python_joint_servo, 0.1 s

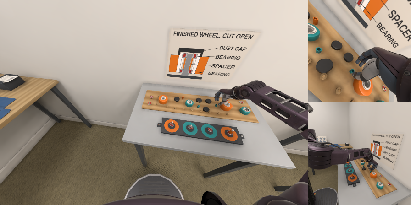R joints 71 72 -79 90 70 -49 24, 540 -381 907, 0 1 -100, 100 1 0, 24, tips 12 21 104, 20 57 105, 6 57 106, -8 34 56, -18 33 50. Torso joints 643. Base. Camera 130 -3 1362, 66 1 -75, 1 -100 0
arm.servo_j([1.238, 1.254, -1.370, 1.574, 1.226, -0.847, 0.413])
arm.gripper.move(0.024)
arm.move_thumb(0.012, 0.021, 0.104)
arm.move_index(0.020, 0.057, 0.105)
arm.move_middle(0.006, 0.057, 0.106)
arm.move_ring(-0.008, 0.034, 0.056)
arm.move_little(-0.018, 0.033, 0.050)
torso.move(0.643)
base.move(0.000, 0.000, 0.000)

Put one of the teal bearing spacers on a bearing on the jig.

arm.servo_j([1.234, 1.251, -1.373, 1.574, 1.211, -0.846, 0.428])
arm.move_index(0.021, 0.058, 0.105)
